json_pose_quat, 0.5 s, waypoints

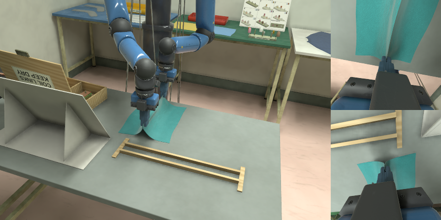R 548 52 65, 0 0 -100, -16 -99 0, 2. L 297 95 66, 7 -2 -100, -16 -99 0, 2. Base. Camera 1454 212 672, -86 -8 -51, -12 99 5
{"right": {"position": [0.548, 0.052, 0.065], "rotation": [0.002, -0.997, 0.082, -0.001], "gripper": 0.002}, "left": {"position": [0.297, 0.095, 0.066], "rotation": [0.005, 0.996, -0.082, 0.037], "gripper": 0.002}, "base": [0.000, 0.000, 0.000]}

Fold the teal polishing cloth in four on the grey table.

{"right": {"position": [0.551, 0.072, 0.140], "rotation": [-0.002, -0.997, 0.082, 0.003]}, "left": {"position": [0.299, 0.115, 0.141], "rotation": [0.007, 0.993, -0.082, 0.090], "gripper": 0.001}}
